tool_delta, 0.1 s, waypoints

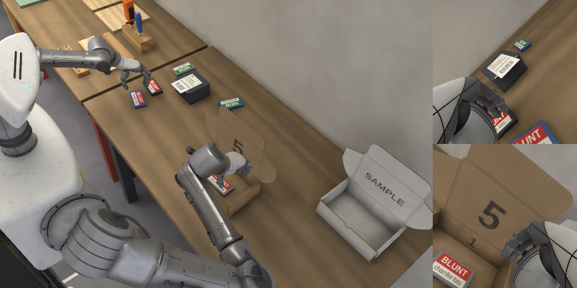R 72 1022 704, 2 100 1, 74 -2 67, 68, tips 12 9 134, 25 93 136, 7 93 135, -11 93 131. L -313 1088 1215, 2 100 1, -93 2 -36, 69, tips 12 -8 134, 25 -94 135, 6 -94 135, -11 -94 131. Base. Camera 1176, 2 77 64, 100 -3 0

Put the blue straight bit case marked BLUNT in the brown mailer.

R500500500500499501501t500500500i500501500m500500500r500499500 L521504550500500500501t500500500m500500500r500501500 B500500500
